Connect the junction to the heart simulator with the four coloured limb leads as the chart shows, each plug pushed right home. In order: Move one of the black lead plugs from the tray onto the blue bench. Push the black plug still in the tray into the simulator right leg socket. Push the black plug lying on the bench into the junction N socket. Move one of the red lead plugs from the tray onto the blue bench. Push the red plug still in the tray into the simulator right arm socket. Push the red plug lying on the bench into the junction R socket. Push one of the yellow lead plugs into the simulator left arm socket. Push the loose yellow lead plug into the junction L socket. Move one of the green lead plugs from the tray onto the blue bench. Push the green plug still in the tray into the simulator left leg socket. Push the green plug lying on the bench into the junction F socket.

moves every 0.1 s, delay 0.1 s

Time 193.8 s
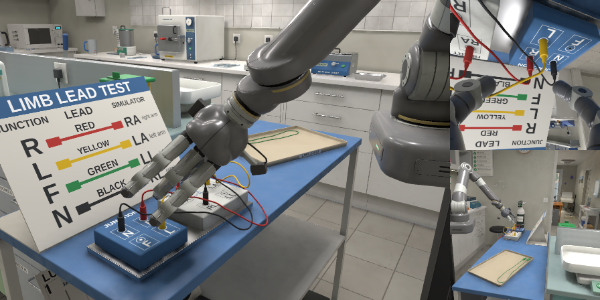C519 R478568410437576518469497405071t500451675i530624657m500545676r470624657e590445389

R510486538498507495500t500503498e490472561
R512487543498508494500t500502499e495478558
R514489550498509493500
R513491555497510492500
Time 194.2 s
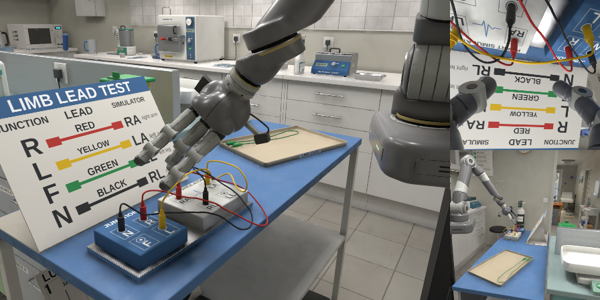C519 R483562428446581523458497409070t500452674i530624657m500545677r470624657e586432416

R514495557496511492500
R515498558496511492500
R515501558496510492500
R514503558496511492500
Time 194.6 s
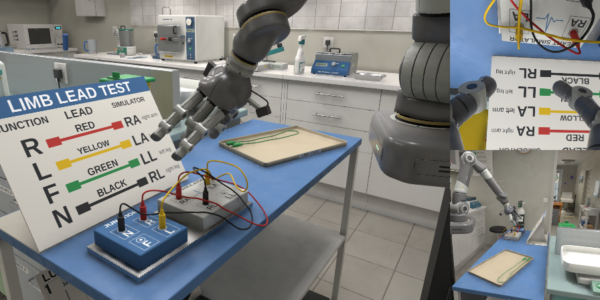C519 R489560454459588525444498417070t500452674i530624657m500545677r470624657e586428434

R513506558495511492500
R514507558495510492500
R514508559495510493500
R515509559495511493500
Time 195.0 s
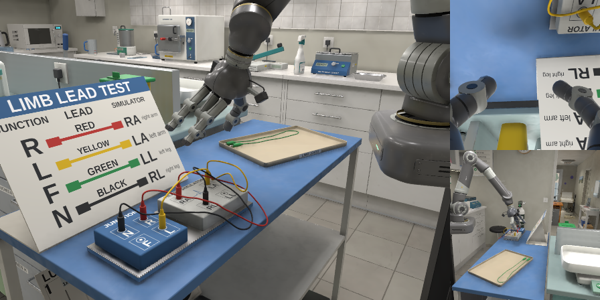C519 R495562476472593524433499426070t500452674i530624657m500545677r470624657e583428442

R515509559495511493500
R515509560494510493500
R516510561494510494500
R516511562494510495500e474514527
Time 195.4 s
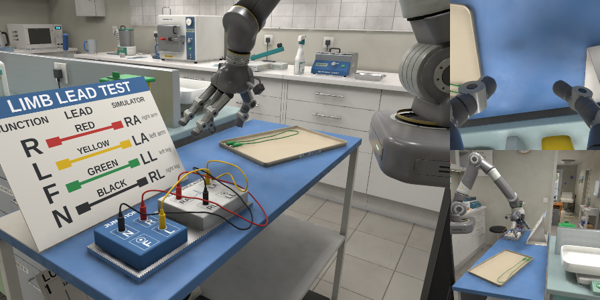C519 R503567506487598518421501439070t500452674i530624657m500545677r470624657e574432452

R516511561494510495500
R516512560494510495500
R516513561494510495500
R515516558494510496500
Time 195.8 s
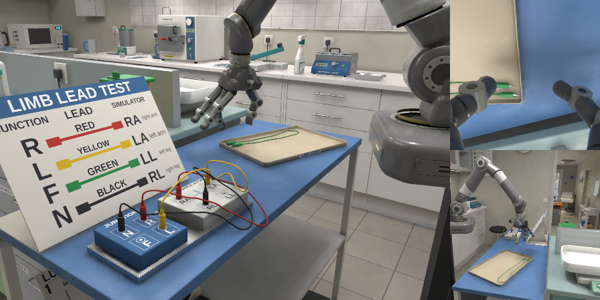C519 R510572532498600509412502452070t500452674i530624657m500545677r470624657e562439466

R513519550495509497500
R511520538496506498500
R507519522498503499500
R503514509
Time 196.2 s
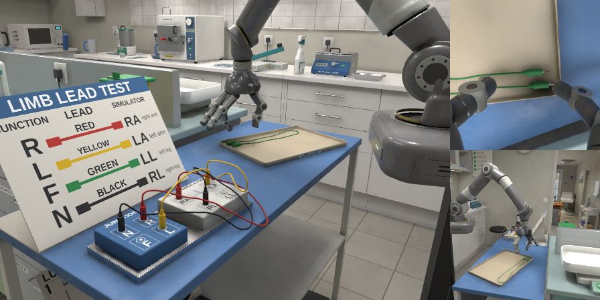C519 R515580552503600501407503462070t500452674i530624657m500545677r470624657e554450483

R500507502
R500501500501500500500
hold
hold
R500506499500500500500
